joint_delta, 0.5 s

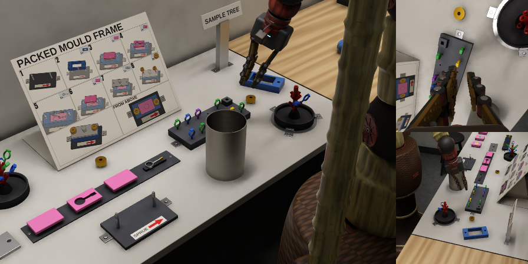R joints 17 8 51 78 27 37 19, 623 -100 955, 21 22 -95, -81 -51 -30, 18. Torso joints 268. Camera -471 653 1739, 71 -38 -59, -48 -88 -1

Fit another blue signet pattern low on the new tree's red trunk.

R378584441475338492845500
